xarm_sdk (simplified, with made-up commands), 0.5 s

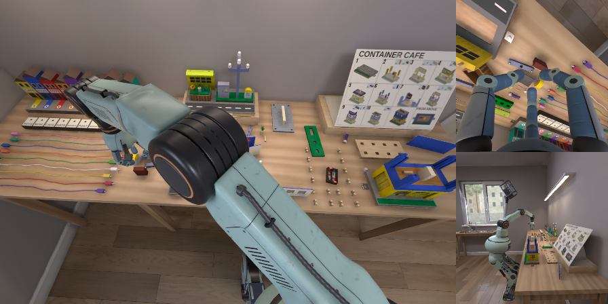R 368 534 894, -1 -1 -100, -6 100 -1, 31, tips 0 -23 146, 20 11 146, -20 12 146. Base. Camera 45 213 1448, 54 2 -84, 4 -100 0
arm.set_servo_cartesian([368.2, 533.7, 893.6, -179.5, -0.8, -176.7])
arm.set_gripper_position(184)
arm.move_thumb(0.0, -23.3, 146.3)
arm.move_index(20.2, 11.4, 146.5)
arm.move_middle(-20.4, 11.8, 146.4)
base.move(0.0, 0.0, 0.0)

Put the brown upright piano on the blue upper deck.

arm.set_servo_cartesian([367.5, 547.8, 836.5, -180.0, -0.3, -176.3])
arm.set_gripper_position(180)
arm.move_thumb(0.0, -22.6, 146.4)
arm.move_index(20.1, 11.1, 146.9)
arm.move_middle(-20.3, 11.8, 146.4)
base.move(0.0, -0.2, 0.0)
